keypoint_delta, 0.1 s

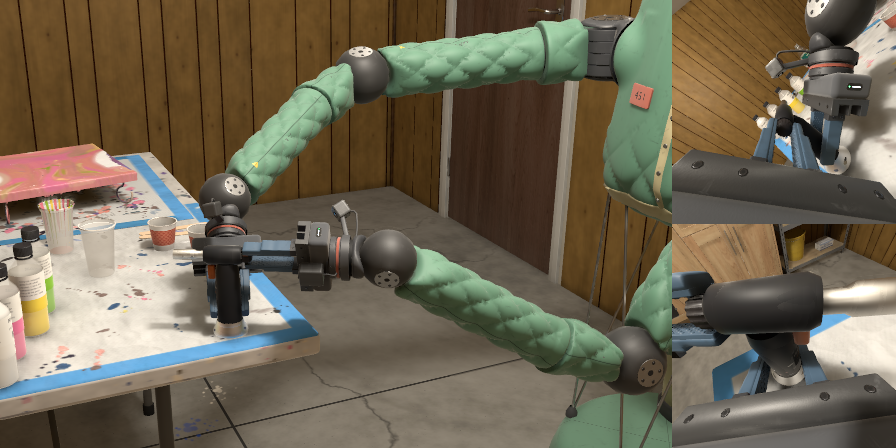R -169 586 1249, 10 60 -79, -99 1 -12, 38. L -130 499 1249, -100 1 9, 5 89 45, 21. Camera 629, 0 34 94, 100 0 0

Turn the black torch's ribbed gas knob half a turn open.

R501500500462502496537502505 L499500502498473495500523499
